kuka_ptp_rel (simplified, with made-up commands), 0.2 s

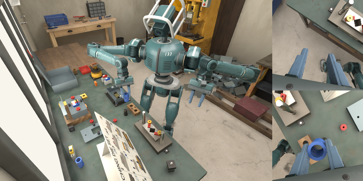R joints 105 46 -96 121 -88 74 34, 417 -109 186, 23 21 -95, 67 -74 0, 31. L joints 95 75 -69 127 -86 96 41, 387 295 250, 30 -5 -95, -19 -98 -1, 38. Torso joints 404. Base. Camera 1040 282 788, -71 -36 -61, -44 90 -3

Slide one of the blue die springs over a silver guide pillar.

R: PTP_REL {A1 -0.48, A2 -8.27, A3 2.10, A4 -5.99, A5 1.77, A6 0.00, A7 -3.41}
R: GRIP(0.5)
L: PTP_REL {A1 -0.02, A2 0.02, A3 0.00, A4 0.05, A5 -0.02, A6 -0.02, A7 0.03}
